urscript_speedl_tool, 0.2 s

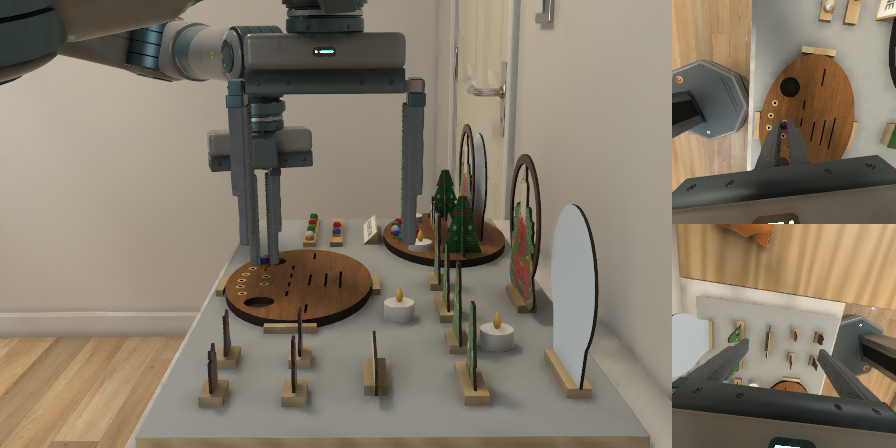R -10 167 644, -1 100 0, -100 -1 2, 128. L -100 285 972, 0 100 0, 97 0 23, 12. Camera 343, 0 24 97, 100 2 0

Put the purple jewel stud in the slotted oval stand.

speedl(in_tool([0.000, 0.000, 0.000, 0.00, 0.00, 0.00]), a=5) # right
rq_move(0) # right
speedl(in_tool([-0.002, 0.003, 0.026, 0.00, 0.00, -0.04]), a=5) # left
rq_move(255) # left
